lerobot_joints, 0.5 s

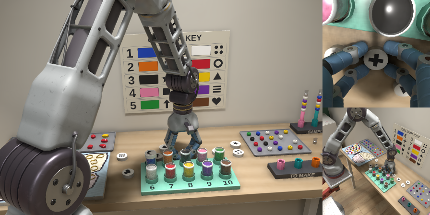R joints 39 32 117 0 32 -137, 681 -312 15, 0 -1 -100, -14 99 -1, 20, tips 18 -18 146, 18 18 146, -18 19 146, -18 -19 146. Torso joints 345. Camera -156 -170 537, 92 -8 -39, -10 -99 -3
{"j1.pos": 39.4, "j2.pos": 31.8, "j3.pos": 116.5, "j4.pos": -0.5, "j5.pos": 31.5, "j6.pos": -137.2, "grip.pos": 16, "thumb_x.pos": 18.3, "thumb_y.pos": -18.0, "thumb_z.pos": 146.0, "index_x.pos": 18.4, "index_y.pos": 17.7, "index_z.pos": 146.4, "middle_x.pos": -18.4, "middle_y.pos": 18.9, "middle_z.pos": 146.3, "ring_x.pos": -18.4, "ring_y.pos": -18.7, "ring_z.pos": 146.2, "t1.pos": 345.0}

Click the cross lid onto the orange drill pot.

{"j1.pos": 39.4, "j2.pos": 32.0, "j3.pos": 116.5, "j4.pos": -0.6, "j5.pos": 31.1, "j6.pos": -137.1, "grip.pos": 9, "thumb_x.pos": 18.3, "thumb_y.pos": -14.6, "thumb_z.pos": 146.2, "index_x.pos": 18.4, "index_y.pos": 13.0, "index_z.pos": 145.5, "middle_x.pos": -18.4, "middle_y.pos": 13.9, "middle_z.pos": 146.2, "ring_x.pos": -18.4, "ring_y.pos": -14.2, "ring_z.pos": 145.4, "t1.pos": 344.9}
